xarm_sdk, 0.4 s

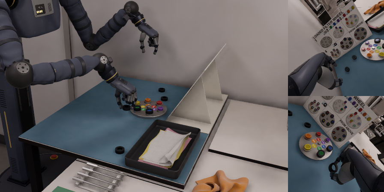R 519 -16 67, 0 0 -100, 95 31 0, 17, tips 15 24 124, 16 67 125, 7 45 63, -10 42 56, -22 42 51. L 475 326 209, 0 0 -100, -100 -1 0, 27, tips 15 -18 125, 15 -76 126, 6 -43 74, -10 -40 66, -22 -39 59. Base. Camera 1059 -1116 670, -35 84 -41, 92 40 2
right.set_servo_cartesian([518.9, -16.2, 67.0, 180.0, -0.2, 108.3])
right.set_gripper_position(149)
right.move_thumb(15.2, 24.3, 124.0)
right.move_index(15.7, 67.2, 125.3)
right.move_middle(6.8, 45.0, 62.9)
right.move_ring(-9.8, 42.4, 56.3)
right.move_little(-22.0, 41.5, 51.1)
left.set_servo_cartesian([474.9, 326.4, 209.4, -180.0, 0.1, -89.2])
left.set_gripper_position(237)
left.move_thumb(14.9, -17.9, 124.5)
left.move_index(14.8, -75.9, 125.6)
left.move_middle(5.9, -43.3, 73.9)
left.move_ring(-9.9, -40.4, 66.0)
left.move_little(-21.5, -38.7, 59.5)
base.move(0.0, 0.0, 0.0)

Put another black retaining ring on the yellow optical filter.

right.set_servo_cartesian([513.2, 48.6, 67.3, 180.1, -0.1, 109.9])
right.set_gripper_position(14)
right.move_thumb(16.0, 34.2, 121.7)
right.move_index(17.0, 56.0, 122.6)
right.move_middle(6.9, 45.1, 62.8)
right.move_ring(-9.9, 42.6, 56.2)
right.move_little(-21.7, 41.6, 51.0)
left.set_servo_cartesian([474.8, 326.4, 209.0, -180.0, 0.0, -89.2])
left.set_gripper_position(236)
left.move_thumb(15.0, -18.2, 124.4)
left.move_index(14.7, -75.7, 125.6)
left.move_middle(5.9, -43.5, 74.2)
left.move_ring(-10.0, -40.5, 65.1)
left.move_little(-21.2, -38.5, 59.5)
base.move(-0.1, 0.0, 0.0)
